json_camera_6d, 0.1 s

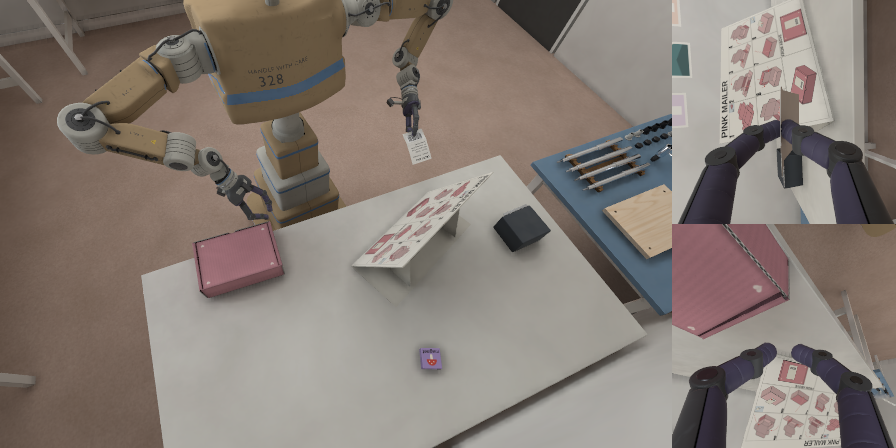R -215 -37 1023, 55 54 64, 28 -84 46, 13, tips 0 -15 146, 0 14 147. L 274 -321 1171, 2 97 -25, -12 25 96, 0, tips 0 3 145, 0 -7 146. Base. Camera 1023, 2 -48 -88
{"right": {"position": [-0.215, -0.037, 1.023], "rotation": [-0.786, 0.076, 0.613, 0.281, -0.840, 0.464], "gripper": 0.013, "thumb": [0.000, -0.015, 0.146], "index": [0.000, 0.014, 0.147]}, "left": {"position": [0.274, -0.321, 1.171], "rotation": [-0.992, -0.011, -0.124, -0.122, 0.253, 0.960], "gripper": 0.000, "thumb": [0.000, 0.003, 0.145], "index": [0.000, -0.007, 0.146]}, "base": [0.000, 0.000, 0.000]}

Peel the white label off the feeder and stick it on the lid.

{"right": {"position": [-0.216, -0.037, 1.023], "rotation": [-0.786, 0.076, 0.613, 0.281, -0.840, 0.465], "gripper": 0.012, "thumb": [0.000, -0.015, 0.146], "index": [0.000, 0.014, 0.146]}, "left": {"position": [0.273, -0.321, 1.171], "rotation": [-0.992, -0.011, -0.123, -0.122, 0.252, 0.960], "gripper": 0.000, "thumb": [0.000, -0.016, 0.133], "index": [0.000, 0.022, 0.128]}, "base": [-0.013, -0.058, 0.025]}
